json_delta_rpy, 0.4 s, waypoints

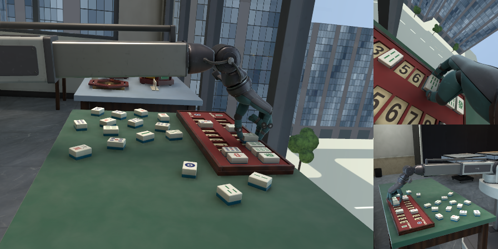R 884 193 47, 0 0 -100, 98 21 0, 38, tips 15 17 122, 24 70 123, 6 70 123, -8 29 64, -17 31 56. Base. Camera 669 -642 306, 4 96 -28, 100 -2 9

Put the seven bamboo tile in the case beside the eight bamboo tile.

{"arm": {"position": {"x": -0.5, "y": -0.1, "z": -11.0}, "rotation": {"roll": 0.0, "pitch": 0.0, "yaw": 0.2}, "grip": 0.24, "thumb": {"thumb_x": 1.0, "thumb_y": 12.2, "thumb_z": -2.1}, "index": {"index_x": -0.9, "index_y": -7.1, "index_z": -1.1}, "middle": {"middle_x": -0.2, "middle_y": -5.1, "middle_z": -1.4}, "ring": {"ring_x": -0.3, "ring_y": 0.2, "ring_z": -1.0}, "little": {"little_x": -0.1, "little_y": 0.2, "little_z": 1.3}}, "base": {"forward": 0.1, "left": 0.0, "turn_left": 0.0}}
